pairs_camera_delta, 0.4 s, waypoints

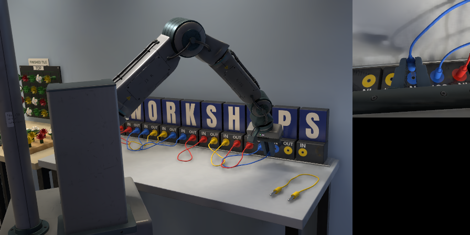R 331 122 1334, 30 75 59, -84 -8 53, 13. Base. Camera 1371, -5 -97 -23

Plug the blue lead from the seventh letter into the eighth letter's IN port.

position x=+3 y=-1 z=+4 rotation rx=+0.0 ry=+0.1 rz=+0.1 grip=-12 | base forward=+0 left=+0 turn_left=+0.0
